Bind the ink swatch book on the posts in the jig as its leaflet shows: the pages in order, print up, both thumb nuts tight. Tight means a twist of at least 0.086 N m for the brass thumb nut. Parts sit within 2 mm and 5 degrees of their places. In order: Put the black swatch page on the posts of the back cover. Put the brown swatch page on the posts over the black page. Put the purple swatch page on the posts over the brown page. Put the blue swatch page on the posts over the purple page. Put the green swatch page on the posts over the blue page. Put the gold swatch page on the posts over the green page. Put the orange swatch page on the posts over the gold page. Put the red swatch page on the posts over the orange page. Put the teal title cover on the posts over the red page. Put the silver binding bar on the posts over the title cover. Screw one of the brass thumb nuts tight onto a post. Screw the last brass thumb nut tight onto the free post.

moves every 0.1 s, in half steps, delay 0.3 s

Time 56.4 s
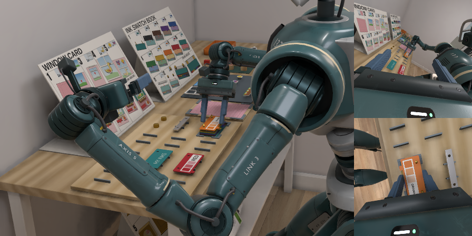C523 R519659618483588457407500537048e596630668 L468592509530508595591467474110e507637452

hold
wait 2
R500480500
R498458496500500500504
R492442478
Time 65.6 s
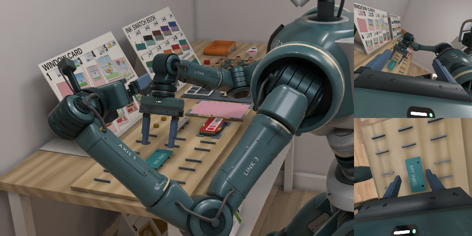C523 R480654568485591461407500536065e540633634 L468592509530508595591467474110e507637452

R502500501
R500502500
R497510500
R493520499
R493526499
R496526499499500502500
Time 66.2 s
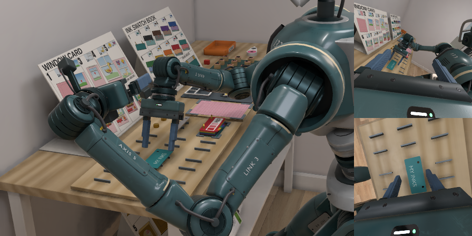C523 R480655568485591461407500536065e541634634 L468592509530508595591467474110e507637452

R498522499
R500516500500500500476
R500508500
R502502501
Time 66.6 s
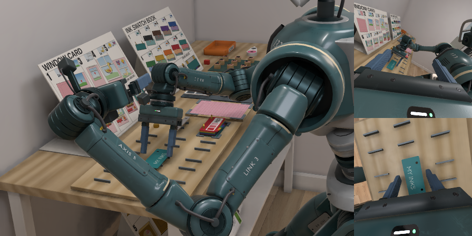C523 R478660567484590460407500536065e542635633 L468592509530508595591467474110e507637452

R500500503
hold
R500500500
hold
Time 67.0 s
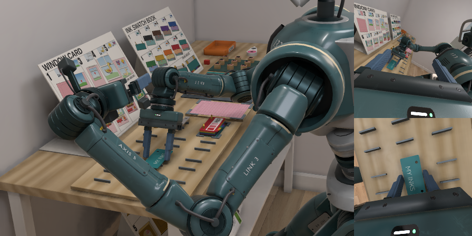C523 R478663567484590460407500536049e543636634 L468592509530508595591467474110e507637452

R500500500500500500504
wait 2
R500482500
R502460501
R507440508e489482504
R515434519
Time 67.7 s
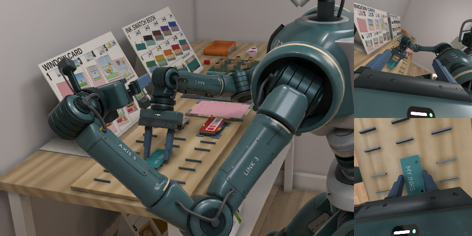C523 R478663568484590460407500536048e543636634 L468592509530508595591467474110e507637452

R534452544
R553478569
R564494580498500499500
R566498581
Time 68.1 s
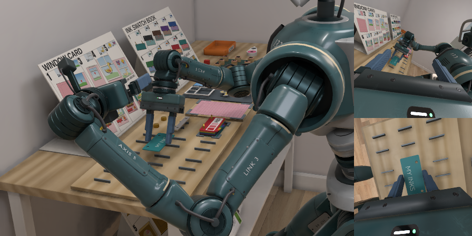C523 R481650571484590460407499536048e541633635 L468592509530508595591467474110e507637452

R566502581e576508559
R566502581e581504555
R567502583e587498555
R566502581
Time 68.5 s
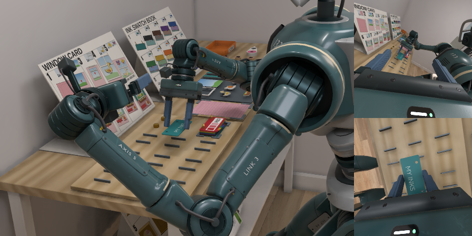C523 R494648587484590460407499537048e553633649 L468592509530508595591467474110e507637452

R564504580
R561508578
R553516566
R540524549
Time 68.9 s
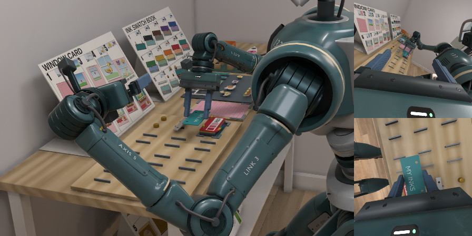C523 R508648605484590460407499536048e571633661 L468592509530508595591467474110e507637452

R524528528
R509526512
R500518503
hold
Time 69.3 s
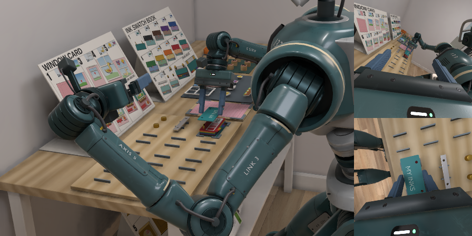C523 R518651617484590460407500536048e590629668 L468592509530508595591467474110e507637452

hold
hold
R500504500
R500508500
R500514500
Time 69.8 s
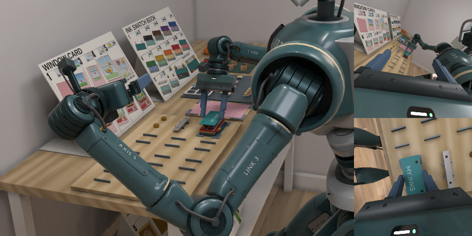C523 R519655618484590460407500536048e593629668 L468592509530508595591467474110e507637452

R500516500
R501514498
R501510498500500500515
R500506500500500500513
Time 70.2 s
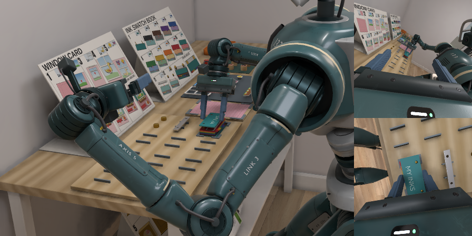C523 R519657618484590460407500536048e593629668 L468592509530508595591467474110e507637452

hold
R500502500
hold
hold
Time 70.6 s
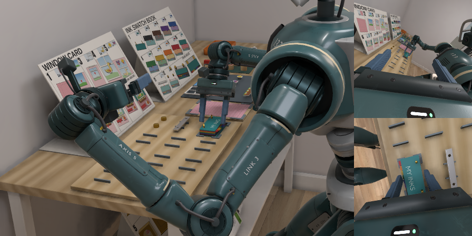C523 R519659618484590460407500536061e594630668 L468592509530508595591467474110e507637452

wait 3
R499480502
R493462502500500500471
R473452509
R450456519501500498500
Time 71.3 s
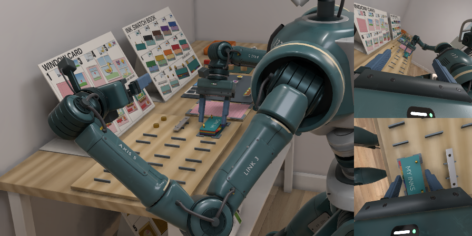C523 R519659618484590460407500536061e594630668 L468592509530508595591467474110e507637452

R427474529
R413496534503500500500
R420512531503500500500
R438522525503500500500
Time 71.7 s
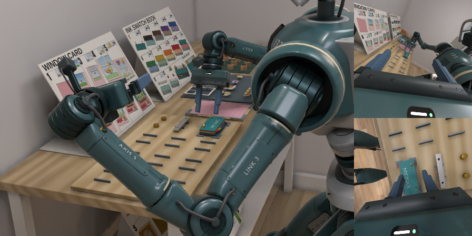C523 R513650620485591461407500536043e586628668 L468592509530508595591467474110e507637452

R466528514
R485528506
R497518500
R500506500
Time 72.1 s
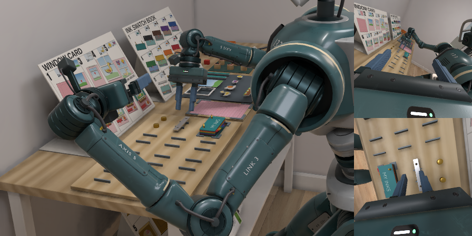C523 R497652627486591462407501536032e573628664 L468592509530508595591467474110e507637452

hold
hold
R500510500
R500522500
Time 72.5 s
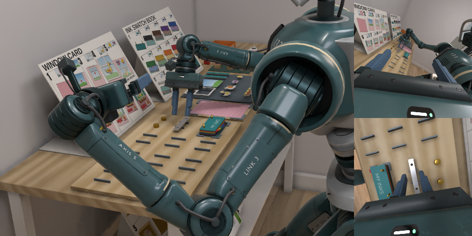C523 R495655627485591462407500536032e573629664 L468592509530508595591467474110e507637452

R500528500
R500526500
R500520500
R500514500500500500477
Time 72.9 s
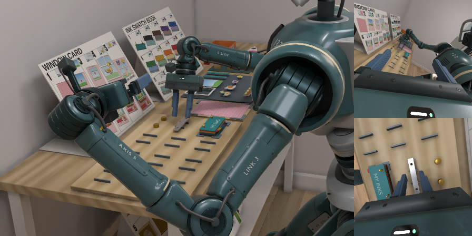C523 R495658627485591462407500536032e573630663 L468592509530508595591467474110e507637452

R500508503
hold
hold
hold
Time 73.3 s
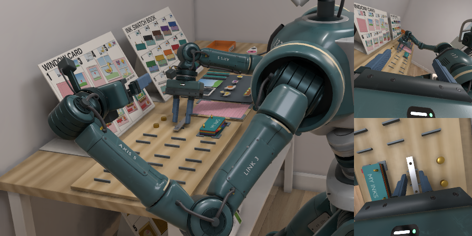C523 R495662627485591462407500536027e574631663 L468592509530508595591467474110e507637452

R500482500
R503462500e492494501
R514444495
R530440488
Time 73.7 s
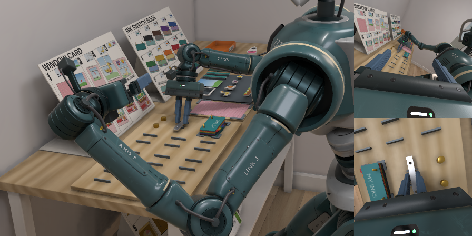C523 R495662628485591462407500536015e574631663 L468592509530508595591467474110e507637452

R556458477
R576484468
R576504468
R561514474
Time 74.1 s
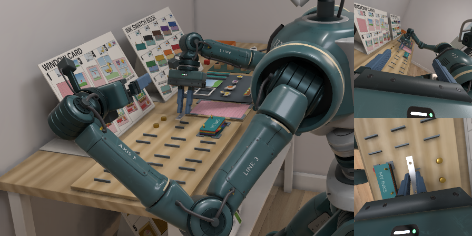C523 R498652627485591462407500537015e574629664 L468592509530508595591467474110e507637452

R537522485
R515524494
R504516498
hold
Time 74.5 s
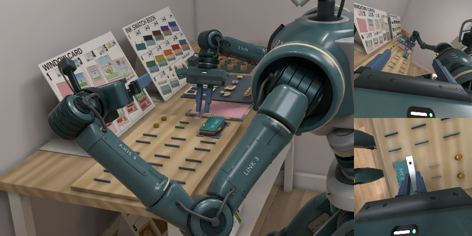C523 R513651620485591462407500536015e586629668 L468592509530508595591467474110e507637452

hold
R500504500
R500510500
R500514500
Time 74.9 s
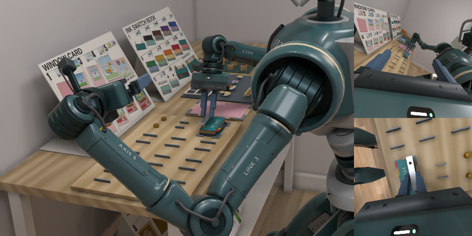C523 R515655619485591462407500536015e589629668 L468592509530508595591467474110e507637452

R500512500
R500512500
R502510501500500500515
R500506500500500500513
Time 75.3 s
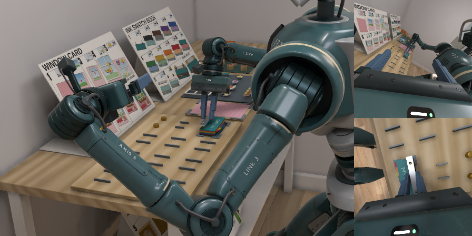C523 R515657619485591462407500536015e589630667 L468592509530508595591467474110e507637452

R500502500
R500502500
hold
hold
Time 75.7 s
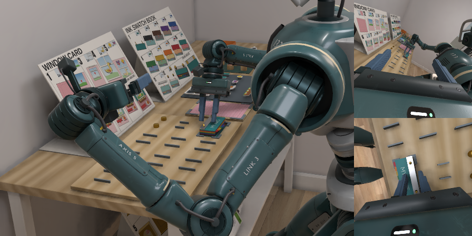C523 R515658620485591462407500536028e590630667 L468592509530508595591467474110e507637452

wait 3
R497480500501498498500
R492460501504492498504
R472458506511476499500
R451468510518458496500e407478489
